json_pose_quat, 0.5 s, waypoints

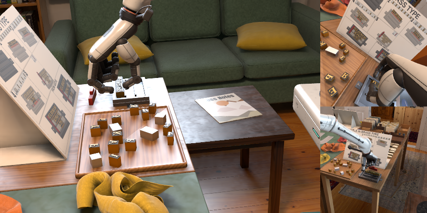R 654 -116 34, -16 0 -99, 98 14 -16, 10, tips 25 44 155, 25 89 157, 9 62 105, -14 58 91, -31 57 81. Camera 503 997 474, 4 -91 -40, -100 -2 -5
{"arm": {"position": [0.654, -0.116, 0.034], "rotation": [0.062, -0.654, -0.752, 0.053], "gripper": 0.010, "thumb": [0.025, 0.044, 0.155], "index": [0.025, 0.089, 0.157], "middle": [0.009, 0.062, 0.105], "ring": [-0.014, 0.058, 0.091], "little": [-0.031, 0.057, 0.081]}}

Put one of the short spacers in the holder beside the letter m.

{"arm": {"position": [0.654, 0.020, 0.052], "rotation": [0.027, -0.835, -0.550, 0.017], "gripper": 0.011, "thumb": [0.025, 0.043, 0.155], "ring": [-0.014, 0.057, 0.094], "little": [-0.030, 0.055, 0.085]}}
